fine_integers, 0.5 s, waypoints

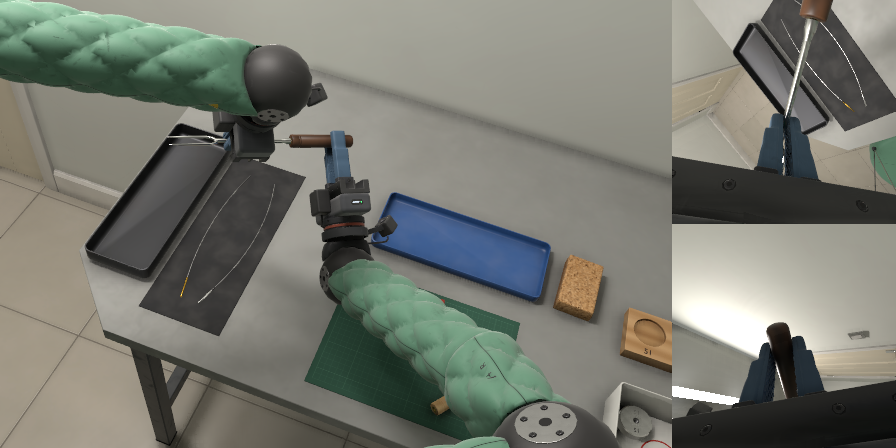R 835 -467 252, 83 28 49, 38 37 -85, 18. L 765 -326 289, 35 36 -87, -84 -29 -46, 4. Camera 55 -527 1018, 63 3 -78, 16 -98 9
83466,-46679,25228,-8223,7382,-9137,1837,76491,-32579,28886,-21808,14569,-1302,444

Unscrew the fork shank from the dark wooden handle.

83485,-46617,25178,-8319,7370,-9101,11,76895,-32499,28686,-28774,17201,6978,0
